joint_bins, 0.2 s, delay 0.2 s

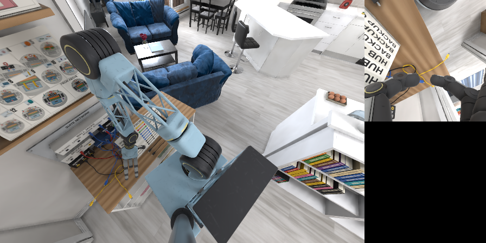R joints -16 48 10 134 -77 -17 -60, 419 293 991, -11 39 -92, -92 30 24, 20, tips 0 -23 157, 30 125 157, 0 20 160, -30 124 157. Torso joints 760. Base. Camera -7 158 1898, 41 -35 -84, -65 -76 0

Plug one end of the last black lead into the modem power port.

133 140 109 130 141 111 79 34 128 128 128 128 128 128 128 128 128 128 128 128 128 128 128 128
